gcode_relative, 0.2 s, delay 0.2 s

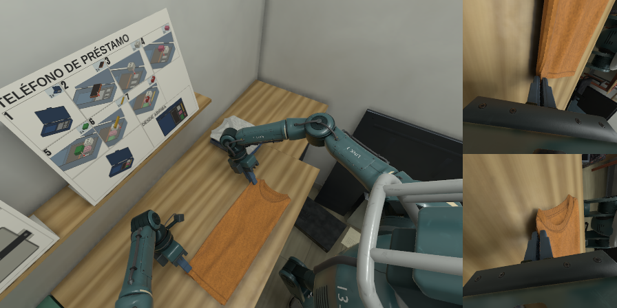R 474 -215 37, -56 -1 -83, -83 -1 56, 4. L 456 171 35, -56 -1 -83, -83 -1 56, 4. Base. Camera 241 219 825, 38 -49 -79, -78 -62 0

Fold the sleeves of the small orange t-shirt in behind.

T1 G91 G1 X0.9 Y0.2 Z-0.1 A0.0 B0.0 C0.0 S3.5
T2 G91 G1 X0.5 Y-0.3 Z-0.5 A0.0 B0.0 C0.0 S2.9
